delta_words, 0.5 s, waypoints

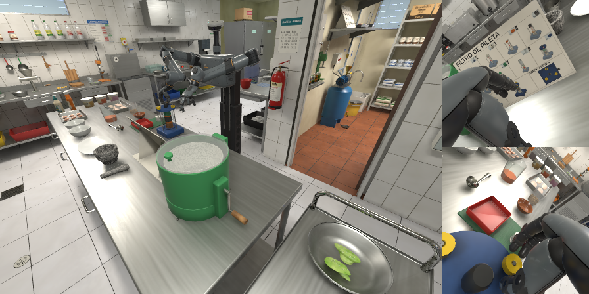R -439 422 1392, 1 100 0, -82 1 57, 40, tips 17 19 124, 26 75 124, 6 75 124, -13 40 67. L -227 391 1181, 0 100 1, 56 -1 83, 96, tips 17 13 122, 29 -106 123, 6 -107 125, -13 -40 67. Base. Camera 656, -2 51 86, 100 3 0

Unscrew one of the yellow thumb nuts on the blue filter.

R left 1 down 1 close 11t500506500i500496500m500496500r500500500 L right 0t500500500r500500500 B500500500
